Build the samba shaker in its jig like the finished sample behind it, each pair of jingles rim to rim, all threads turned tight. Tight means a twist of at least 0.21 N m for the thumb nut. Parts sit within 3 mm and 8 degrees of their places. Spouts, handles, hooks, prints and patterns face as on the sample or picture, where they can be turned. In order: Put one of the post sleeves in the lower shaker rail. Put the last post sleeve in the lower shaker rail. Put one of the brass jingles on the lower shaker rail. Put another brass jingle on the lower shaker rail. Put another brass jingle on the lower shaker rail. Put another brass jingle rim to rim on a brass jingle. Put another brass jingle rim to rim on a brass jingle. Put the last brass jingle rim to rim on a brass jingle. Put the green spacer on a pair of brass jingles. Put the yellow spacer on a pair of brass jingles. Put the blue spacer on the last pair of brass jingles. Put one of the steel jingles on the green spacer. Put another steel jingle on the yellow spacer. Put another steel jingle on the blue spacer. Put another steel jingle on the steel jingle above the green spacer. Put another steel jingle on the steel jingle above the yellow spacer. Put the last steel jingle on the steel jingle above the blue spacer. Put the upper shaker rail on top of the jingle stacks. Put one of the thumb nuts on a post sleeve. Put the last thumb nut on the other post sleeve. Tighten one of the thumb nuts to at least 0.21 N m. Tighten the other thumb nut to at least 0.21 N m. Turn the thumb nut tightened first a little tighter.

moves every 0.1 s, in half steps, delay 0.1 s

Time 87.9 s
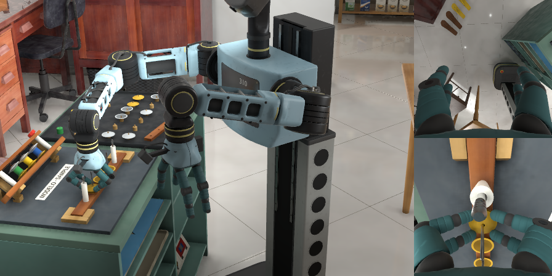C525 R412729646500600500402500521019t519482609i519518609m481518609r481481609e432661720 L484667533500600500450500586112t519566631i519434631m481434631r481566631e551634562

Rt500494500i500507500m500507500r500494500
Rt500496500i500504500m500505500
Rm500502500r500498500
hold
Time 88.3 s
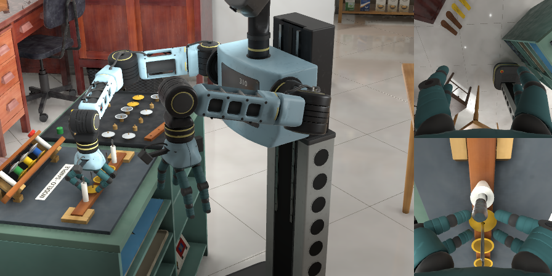C525 R412729646500600500402500521032t519475609i519524609m481525609r481476609e432661720 L484667533500600500450500586112t519566631i519434631m481434631r481566631e551634562

R501498504
R501486504
R501476504
R500478502
R500486502
hold
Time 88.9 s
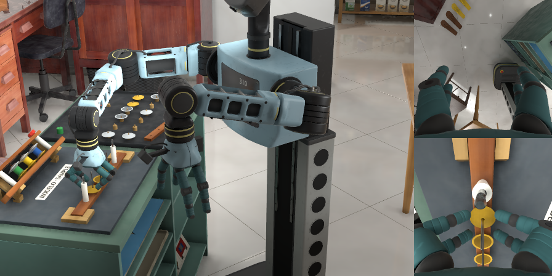C525 R412726647500600500402500521032t519475609i519524609m481525609r481476609e432660720 L484667533500600500450500586112t519566631i519434631m481434631r481566631e551634562

hold
hold
R502490502
R502478502
R500460502
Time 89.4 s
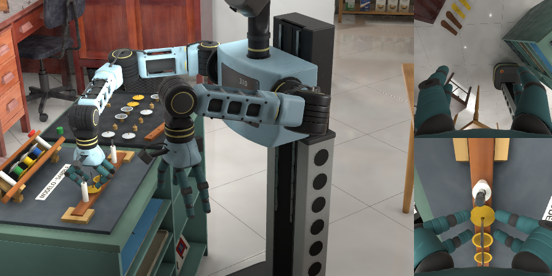C525 R412725647500600500402500521032t519475609i519524609m481525609r481476609e432659720 L484667533500600500450500586112t519566631i519434631m481434631r481566631e551634562

R501442506
R502426518
R504418540
R506434580
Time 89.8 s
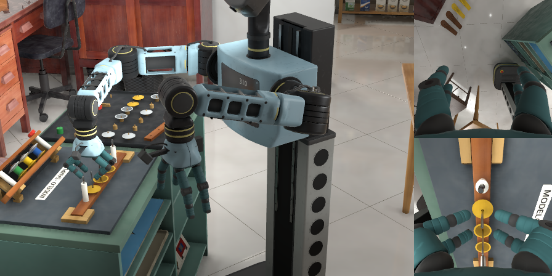C525 R412717647500600500402500521032t519475609i519524609m481525609r481476609e432656722 L484667533500600500450500586112t519566631i519434631m481434631r481566631e551634562

R509456621e505482611
R511476651e517490640
R512488665e531498649
R513494669e545508648
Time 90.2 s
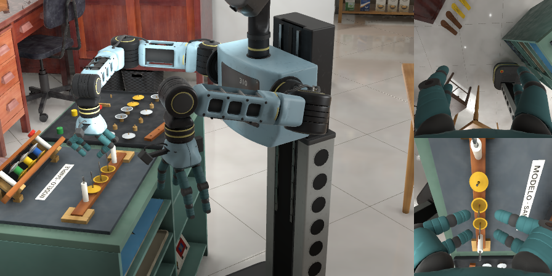C525 R413708667499600499402499521032t519475609i519524609m481525609r481476609e434652745 L484667533500600500450500586112t519566631i519434631m481434631r481566631e551634562

R513496669e561512645
R513500669e573516636
R515506669e588518629
R515510669
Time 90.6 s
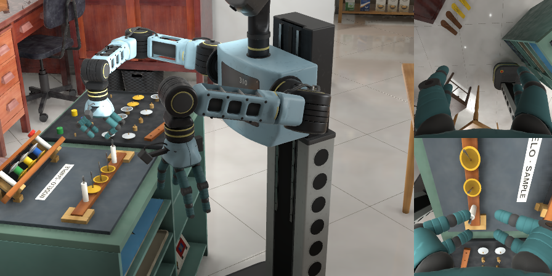C525 R414707692499600499402499521032t519475609i519524609m481525609r481476609e442654764 L484667534500600500450500586112t519566631i519434631m481434631r481566631e551634562

R515516669
R515520669
R512522667
R514522667
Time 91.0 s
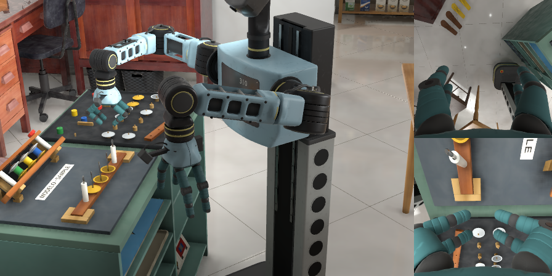C525 R416709720499600499402500521032t519475609i519524609m481525609r481476609e460658784 L483667534500600500450500586112t519566631i519434631m481434631r481566631e551634562

R512522667
R513520669e610518538
R513522669
R515522669
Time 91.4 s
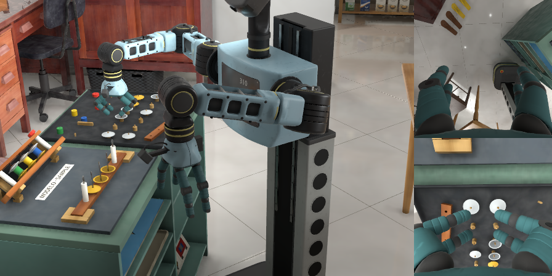C525 R418713748500600499402500521032t519475609i519524609m481525609r481476609e480661794 L483667534500600500450500586112t519566631i519434631m481434631r481566631e551634562

R515524669
R515522669e563504507
R515522669e544506503
R514522665e531506502
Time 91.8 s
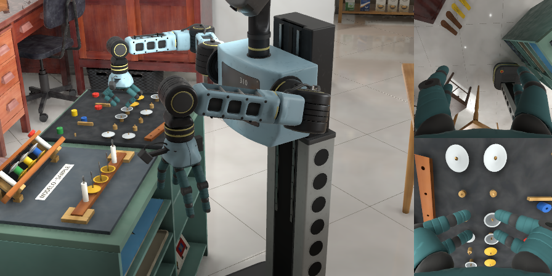C525 R420716775500600499402500521032t519475609i519524609m481525609r481476609e494662796 L483667534500600500450500586112t519566631i519434631m481434631r481566631e551634562

R513522661e516504501
R512524647
R510524629
R511530602
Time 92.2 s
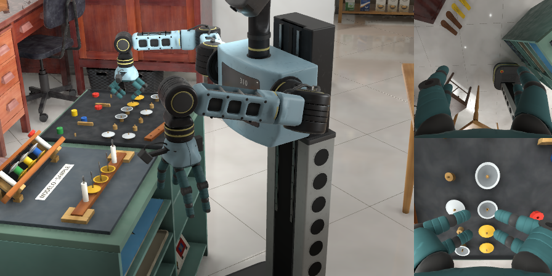C525 R421720802500600499402501521032t519475609i519524609m481525609r481476609e498663796 L483667534500600500450500586112t519566631i519434631m481434631r481566631e551634562

R508536576
R505536546
R505532523
hold
